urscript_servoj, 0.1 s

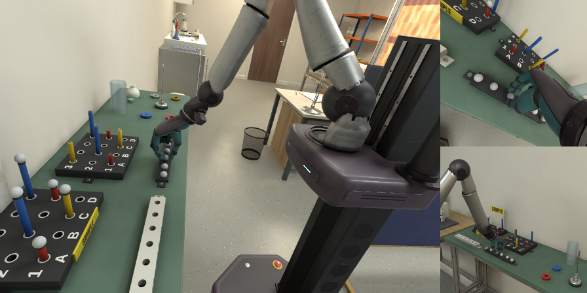R joints 36 42 12 119 -34 -16 7, 491 -134 883, 0 0 -100, 100 -1 0, 14, tips 15 32 125, 24 60 126, 6 60 125, -10 40 66, -22 39 59. Torso joints 740. Base. Camera 455 516 1283, -17 -87 -47, -98 11 15
servoj([0.6234, 0.7290, 0.2104, 2.0776, -0.5880, -0.2805, 0.1184])
rq_move(218)
set_thumb([0.015, 0.032, 0.125])
set_index([0.024, 0.060, 0.126])
set_middle([0.006, 0.060, 0.125])
set_ring([-0.010, 0.040, 0.066])
set_little([-0.022, 0.039, 0.059])
set_torso([0.740])
set_base([0.000, 0.000, 0.0000])

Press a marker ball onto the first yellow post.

rq_move(231)
set_thumb([0.015, 0.035, 0.123])
set_index([0.024, 0.055, 0.126])
set_middle([0.007, 0.059, 0.125])
set_little([-0.021, 0.039, 0.059])
set_base([0.000, 0.000, -0.0001])
